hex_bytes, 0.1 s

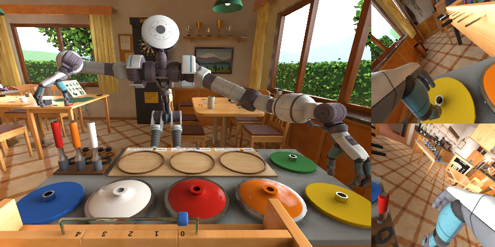R -707 179 947, 0 100 0, -81 0 -59, 84, tips 21 6 153, 30 110 154, 6 110 154. L 598 386 583, 0 100 2, -31 -2 95, 55, tips 21 -20 153, 30 -96 155, 6 -96 154. Base. Camera 505, 0 29 96, 100 -1 0

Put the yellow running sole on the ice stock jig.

8008008008008008004C78008008008008008008008008007E27D184B7F28097DE88B800800800800800800800800800800800800
